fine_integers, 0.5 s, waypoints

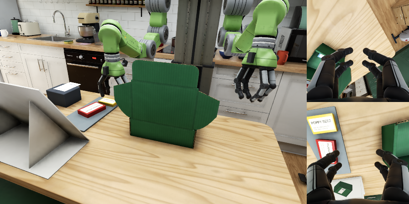R 518 -234 977, 0 1 -100, 15 99 1, 89, tips 19 -53 147, 18 53 147, -18 53 147, -18 -52 147. L 535 277 1069, 21 0 -98, 68 72 14, 23, tips 18 20 146, 18 -20 147, -18 -20 147, -18 20 147. Base. Camera 1168 159 1309, -85 -29 -44, -33 94 3
51766,-23435,97725,2430,31308,115,8910,1853,-5253,14663,1842,5257,14689,-1842,5291,14695,-1842,-5238,14659,53483,27687,106894,11112,27279,1161,2326,1839,1958,14631,1842,-1968,14682,-1842,-1975,14663,-1842,1971,14662,0,0,0

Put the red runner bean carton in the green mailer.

51391,-36742,97282,3931,31175,-73,8922,1852,-5262,14657,1842,5207,14680,-1842,5327,14692,-1842,-5188,14650,53503,27614,106899,11113,27286,1168,2358,1839,1954,14634,1842,-2002,14692,-1842,-2010,14672,-1842,1967,14675,1,12,2
